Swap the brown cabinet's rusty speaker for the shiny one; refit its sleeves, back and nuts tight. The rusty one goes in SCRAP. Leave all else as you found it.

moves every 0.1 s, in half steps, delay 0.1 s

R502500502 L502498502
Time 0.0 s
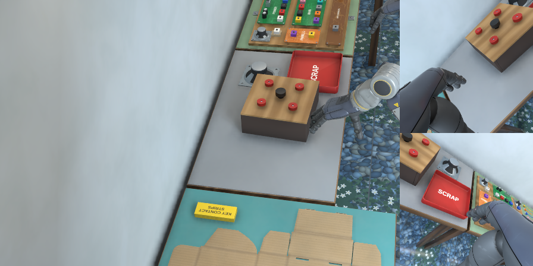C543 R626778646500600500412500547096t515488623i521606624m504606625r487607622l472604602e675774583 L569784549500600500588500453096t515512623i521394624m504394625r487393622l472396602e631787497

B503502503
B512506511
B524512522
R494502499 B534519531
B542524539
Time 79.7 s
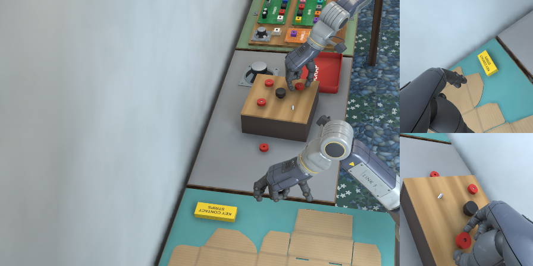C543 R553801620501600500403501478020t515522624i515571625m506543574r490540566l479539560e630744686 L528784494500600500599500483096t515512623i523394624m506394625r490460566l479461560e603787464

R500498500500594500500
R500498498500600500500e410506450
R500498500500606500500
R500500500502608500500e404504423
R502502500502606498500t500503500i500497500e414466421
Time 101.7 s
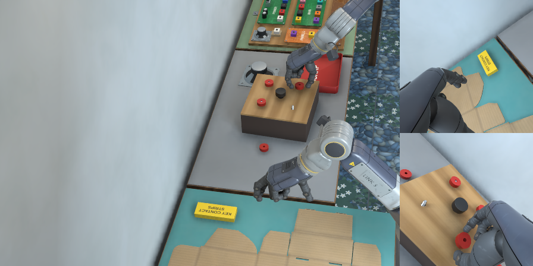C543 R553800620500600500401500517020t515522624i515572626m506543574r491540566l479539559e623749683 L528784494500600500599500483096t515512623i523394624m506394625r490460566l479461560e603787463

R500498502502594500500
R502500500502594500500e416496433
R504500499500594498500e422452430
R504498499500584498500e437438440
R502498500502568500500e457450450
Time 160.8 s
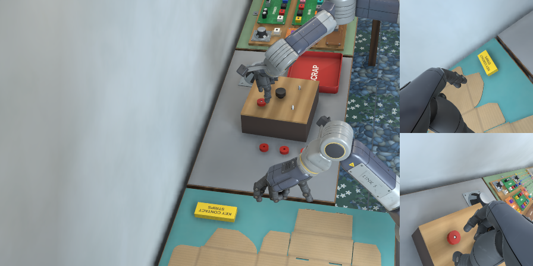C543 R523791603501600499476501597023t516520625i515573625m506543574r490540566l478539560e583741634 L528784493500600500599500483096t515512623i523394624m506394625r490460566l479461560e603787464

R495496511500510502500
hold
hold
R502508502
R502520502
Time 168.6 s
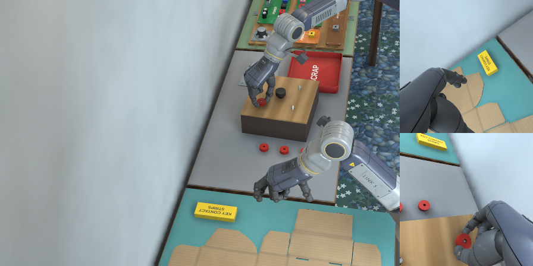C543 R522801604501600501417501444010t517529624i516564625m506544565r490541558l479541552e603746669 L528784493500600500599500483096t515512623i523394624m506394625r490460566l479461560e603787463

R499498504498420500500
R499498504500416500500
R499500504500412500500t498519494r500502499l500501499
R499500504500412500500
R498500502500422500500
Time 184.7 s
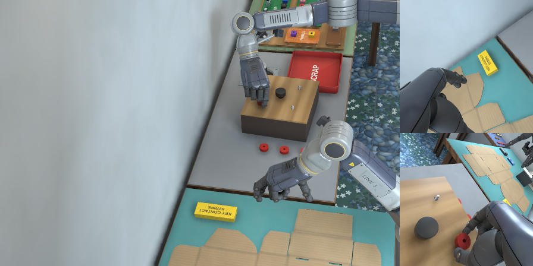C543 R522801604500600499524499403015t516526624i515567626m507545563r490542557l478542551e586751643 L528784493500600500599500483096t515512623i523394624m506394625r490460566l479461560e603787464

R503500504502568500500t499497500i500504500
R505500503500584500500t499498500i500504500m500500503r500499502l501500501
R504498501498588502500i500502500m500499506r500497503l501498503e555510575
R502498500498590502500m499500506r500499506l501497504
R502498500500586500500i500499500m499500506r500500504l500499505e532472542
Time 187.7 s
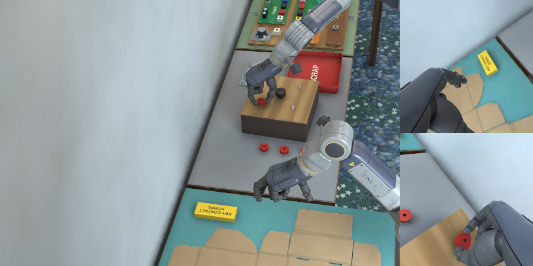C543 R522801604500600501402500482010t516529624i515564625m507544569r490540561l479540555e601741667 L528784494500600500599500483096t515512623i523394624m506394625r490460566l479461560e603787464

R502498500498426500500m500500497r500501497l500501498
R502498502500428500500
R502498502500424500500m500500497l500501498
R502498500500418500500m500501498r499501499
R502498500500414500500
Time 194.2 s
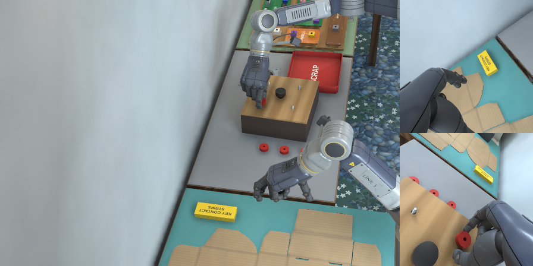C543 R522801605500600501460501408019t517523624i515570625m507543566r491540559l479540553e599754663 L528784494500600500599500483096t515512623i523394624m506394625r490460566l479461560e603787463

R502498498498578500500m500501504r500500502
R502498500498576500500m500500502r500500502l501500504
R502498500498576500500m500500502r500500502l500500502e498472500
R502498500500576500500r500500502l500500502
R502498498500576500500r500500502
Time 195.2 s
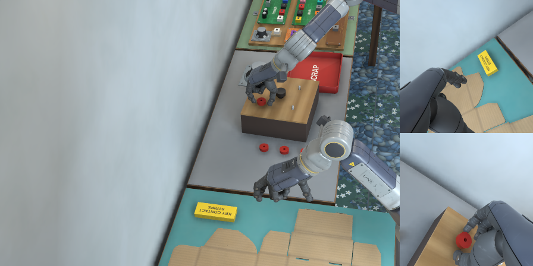C543 R522801605500600500410500543020t515522624i515571625m507543574r490540566l478539560e593741657 L528784494500600500599500483096t515512623i523394624m506394625r490460566l479461560e603787464

R504502499500608500500t500503500i500498500
R504498501502590500500t500505500i500496500
R506500501500566498500i500496500e481510434
R504500501500526498500t500504500i500496500
R502500502500484500500t500504500i500496500
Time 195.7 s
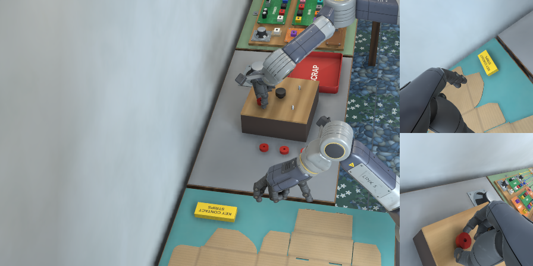C543 R522800604500600500477500597014t515526624i515568625m507543574r490540566l478539560e583744634 L528784493500600500599500483096t515512623i523394624m506394625r490460566l479461560e603787463

R502500502500442500500t500501500i500498500e516488554
R502500502500408500500t500506498i501493498m500500499r500500499l501500498
R502498502500394500500t501511497i502488497m500500497r500500497e540490595
R502498502500392500500t500513496i502487496l501500497
R502498502500392500500t500514496i502487496m500500497r500500497e553498590
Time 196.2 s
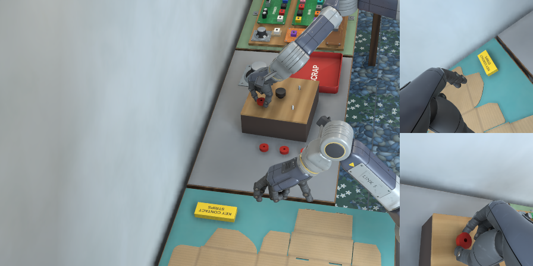C543 R522801604500600501426500568011t516529624i515565625m507543572r490540565l479539558e589742649 L528784494500600500599500483096t515512623i523394624m506394625r490460566l479461560e603787463

R504498501498394500500m500500497r500500497l501500497
R502498502498404500500m500500497r500500497e547498558 Le498500498
R502498502498416500500m500500497r500500497l500500498
R502496502498424500500m500500497r500501497l500500498
R500496502498426500500e516528516
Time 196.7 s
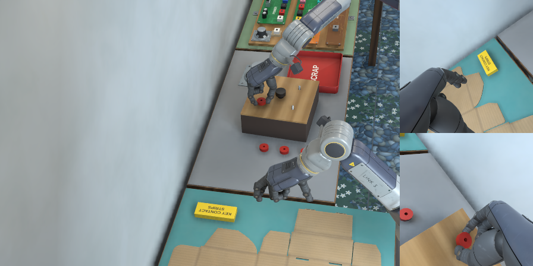C543 R522801604500600501402500480010t516530624i516565625m507543568r490540560l479539555e601742668 L528784494500600500599500483096t515512623i523394624m506394625r490460566l479461560e603787463

R500498500498428500500t499512497m500500497r500501498l500501498
R500498500500428500500
R500498502500424500500
R500498502500418500500t500513496m500501499r500501499l500501499
R500498500500414500500
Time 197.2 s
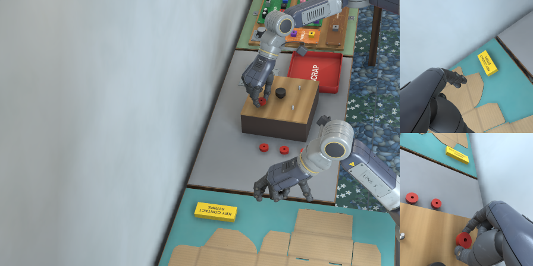C543 R522801605500600501438501421010t516529624i516565625m507543564r490541557l479540552e602752667 L528784494500600500599500483096t515512623i523394624m506394625r490460566l479461560e603787463

R500498500500410500500
R502498502500410500500t499510497i501490497
R502498500500422500500t499503499i500497499
R502498500500440500500t500499500i500501500
R502498500502468500500t499498500i500502500
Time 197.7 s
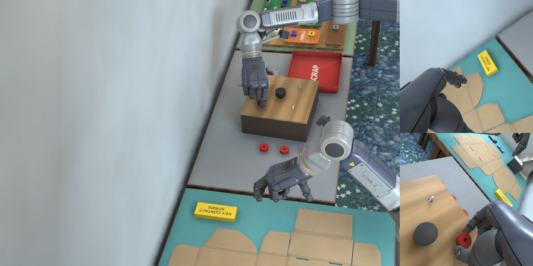C543 R522801605500600500514500401011t517529624i515565625m507544563r490542557l478541551e588753648 L528784494500600500599500483096t515512623i523394624m506394625r490460566l479461560e603787463

R504498499502490500500t499497500i501503500
R504498501t499497500i501504500
Rt499498500i500501500
Rt499497500i499501500m500499503r500499502l500499501
R504498501500502500500m500500506r500497503l501497503
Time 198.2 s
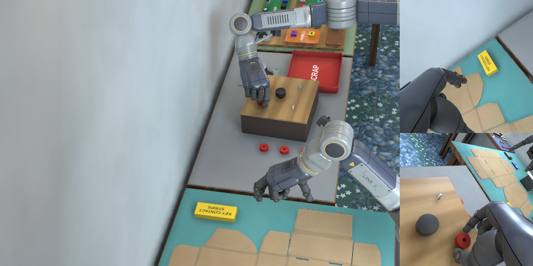C543 R522801604500600500529500404017t517524624i516569625m507544563r490542557l478541551e585751641 L528784494500600500599500483096t515512623i523394624m506394625r490460566l479461560e603787463

R504498501500516500500t499498500i500502500m500499507r500499506l500499505e510500525
R504498501502534502500t499499500m499500506r500500504l500499504
R505500503502556502500m499500505r500500503l501499503
R503500504498576500500t499500500r500500502l501500502
R502496502498586500500m500500502r500500502l501500502e553510577
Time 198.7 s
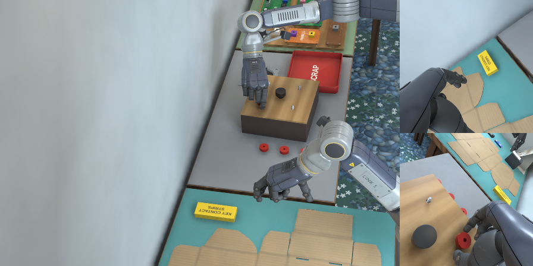C543 R522801605500600501496501400020t516522624i516572625m506543573r491540563l479538557e591753652 L528784494500600500599500483096t515512623i523394624m506394625r490460566l479461560e603787463

R504496499498588500500r500500502
R504498499498588502500l500500501
R502498498498582502500r499500501e527472535
R502498498498578500500
R504500497498576500500l500500501
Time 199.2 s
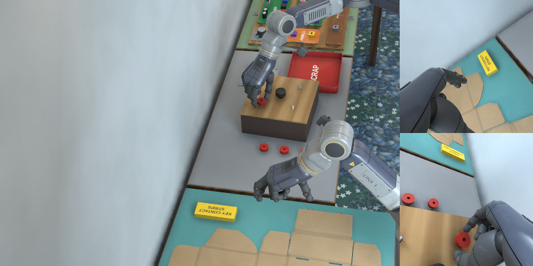C543 R522800605500600501424500435020t515522624i516572625m506543574r490540565l479539559e603751669 L528784494500600500599500483096t515512623i523394624m506394625r490460566l479461560e603787463

R504498499500574500500e491476493
R502498500500574500500
R500498500498580500500e472478470
R500498500498590500500
R502498500500596500500e448486435
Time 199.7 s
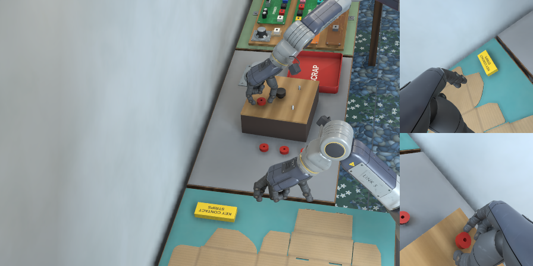C543 R522801605500600500400500503020t515522624i516572625m506543574r490540566l479539560e600743666 L528784494500600500599500483096t515512623i523394624m506394625r490460566l479461560e603787463

R500498500500602500500
R500498500500608500500e445502407
R502500500500610500500
R504500499500604500500t500504500i499497500
R506502499500584498500i500491500e472510417
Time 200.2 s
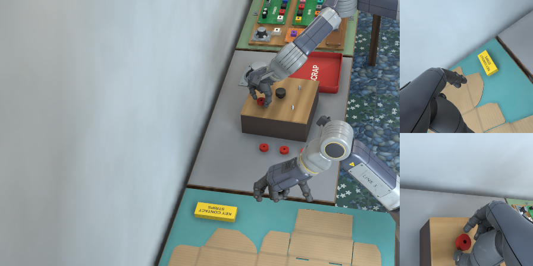C543 R521800604499600500448499586020t515522624i516572625m506543574r490540566l479539560e587742645 L528784493500600500599500483096t515512623i523394624m506394625r490460566l479461560e603787463

R506502501500556498500t500504500i500495500
R504498501500512500500t500504500i500496500
R504498501500472500500i500502500
R502498502500436500500t500501500i499500500
R502500502500412498500t500504499i501494499m500500499l500501499e527488579
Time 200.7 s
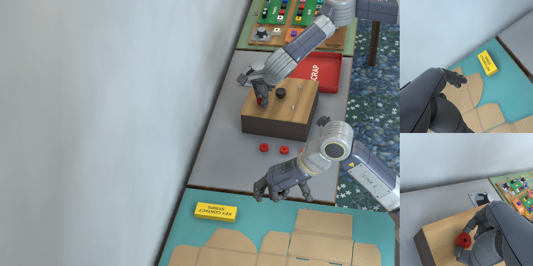C543 R522800604499600500463499593013t516528624i515568625m506543574r490540566l479539560e583744636 L528784494500600500599500483096t515512623i523394624m506394625r490460566l479461560e603787463

R503500504500402498500t500509497i501488497m500500497r500500497l501500498
R503500504500400500500t500513496i502486496m500500497l501500497e544494587
R502500502500400500500m500500497r500500497l501501497
R502498502498402500500t500513497m500500497r500500497l501501497e551504574
R502498502498408500500m500500497r500500497
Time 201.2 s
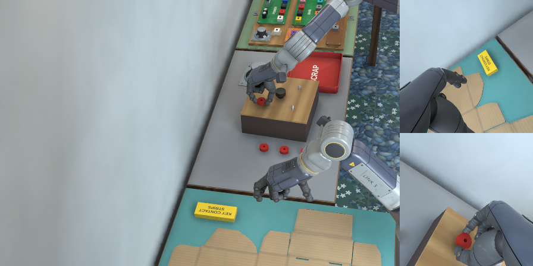C543 R522801604501600501403500525010t517529624i515565625m506543570r490540562l479540556e594742659 L528784494500600500599500483096t515512623i523394624m506394625r490460566l479461560e603787463

R502498502498414500500t499513497m500500497r500500497l500500498e536504543
R502498502498420500500m500500497r500501497l500500498
R500498502498424500500
R500498502498426500500i502487497m500500497r500501498l500501498e507534505
R500498502498426502500
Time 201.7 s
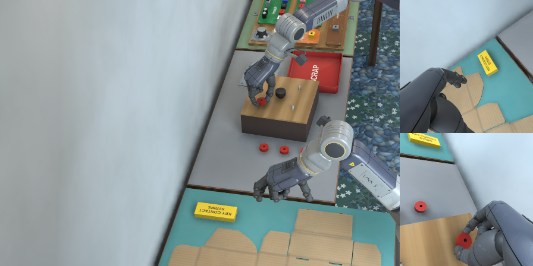C543 R522800604501600501414501450010t517529624i515565625m506543566r490541558l479540553e603745669 L528784494500600500599500483096t515512623i523394624m506394625r490460566l479461560e603787463

R500500502500424502500
R500500502500420500500m500501499r500501499l500501499
R500500502500414500500e454514446
R502500500500414500500t499508498i501493498
R500500500500426500500t500501500i500499500m500499500r500499500l500499500
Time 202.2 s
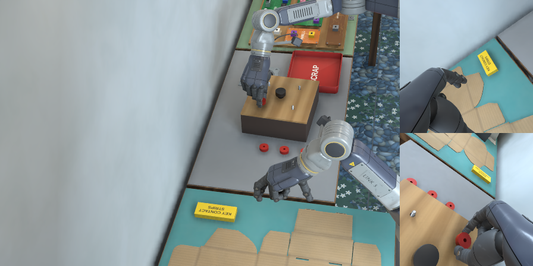C543 R522800605500600500473500404011t517529624i516565625m506544563r490542556l478542551e598753662 L528784494500600500599500483096t515512623i523394624m506394625r490460566l479461560e603787463

R502500500500448500500t500499500i500501500m500499501r500499501l500499501
R502500500502474500500t499498500i500502500
Rt499497500i500504500
R504498501t499496500i500505500m500500502r500500501l501500501
Rt498496500m500500505r500500503l500500503
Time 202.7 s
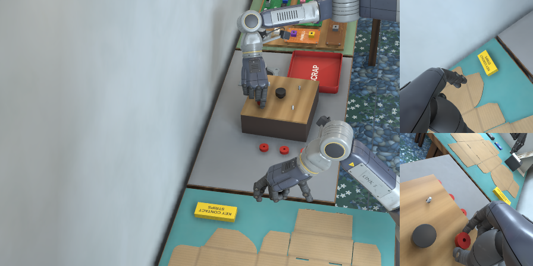C543 R522801604500600500505500400016t517525625i516569625m506543564r490541557l478541552e590752651 L528784494500600500599500483096t515512623i523394624m506394625r490460566l479461560e603787463

Rm500500506l500499503
R502498502500506500500m500500506r500501505
R502498502500522500500m500500505l501500502
R504498501500542500500t499500500i499500500r500500503l501500502e528506543
R504500501500570500500r500500502
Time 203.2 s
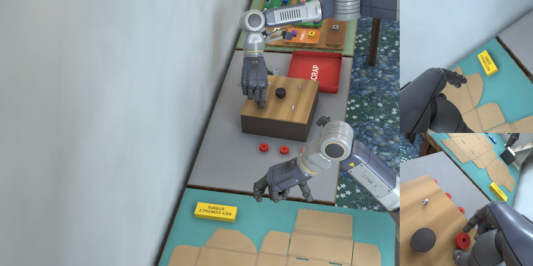C543 R522800604500600501493501400020t516522625i516571625m506543573r490541563l478540556e592753654 L528784493500600500599500483096t515512623i523394624m506394625r490460566l479461560e603787463

R504500501498588500500l500500502e550498566
R504498501498588502500r500500502
R502496500500582500500l500500502
R502498498498576500500m500500501r500499501e513456518
R502498498498574500500e505458509
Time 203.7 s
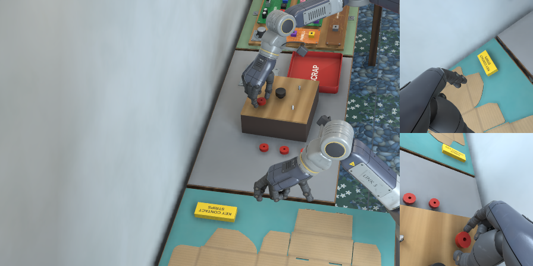C543 R522800605500600501425501434020t515522625i515572625m506543573r490541566l478540559e603750668 L528784494500600500599500483096t515512623i523394624m506394625r490460566l479461560e603787463

R502498500498574500500l501499500
R502498500500578500500
R502498500500580500500
R502500500500584500500
R500498500500594500500
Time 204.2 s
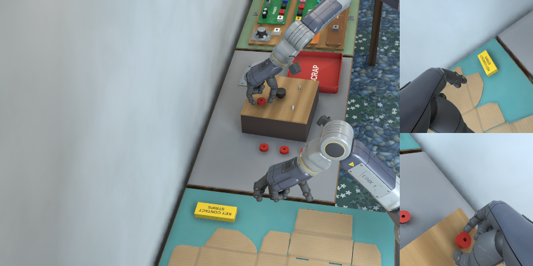C543 R522800605500600500400500502020t515522625i515572625m506543574r490540566l479539559e600739666 L528784494500600500599500483096t515512623i523394624m506394625r490460566l479461560e602787463

R500498500500600502500e447494425
R502500500500600500500
R502500502500600500500
R504500501500600500500e459516407
R506500499500588498500
